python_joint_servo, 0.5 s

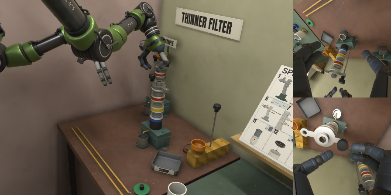R joints -31 38 68 -42 -109 -92, 620 24 328, 0 0 -100, -34 94 0, 34, tips 0 -26 130, 12 25 131, -12 25 131. L joints -18 -11 126 -22 -91 -95, 444 101 288, 23 -40 -89, 47 84 -26, 90, tips 0 54 146, 12 -53 147, -12 -53 147. Torso joints 827. Base. Camera -16 -846 695, 52 74 -42, 83 -55 5
right.servo_j([-0.546, 0.657, 1.191, -0.735, -1.901, -1.604])
right.gripper.move(0.034)
right.move_thumb(0.000, -0.026, 0.130)
right.move_index(0.012, 0.025, 0.131)
right.move_middle(-0.012, 0.025, 0.131)
left.servo_j([-0.317, -0.188, 2.201, -0.382, -1.589, -1.662])
left.gripper.move(0.090)
left.move_thumb(0.000, 0.054, 0.146)
left.move_index(0.012, -0.053, 0.147)
left.move_middle(-0.012, -0.053, 0.147)
torso.move(0.827)
base.move(0.000, 0.000, 0.000)

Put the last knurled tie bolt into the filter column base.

right.servo_j([-0.487, 0.638, 1.251, -0.732, -1.842, -1.739])
right.move_middle(-0.012, 0.024, 0.131)
left.servo_j([-0.318, -0.188, 2.201, -0.383, -1.589, -1.662])
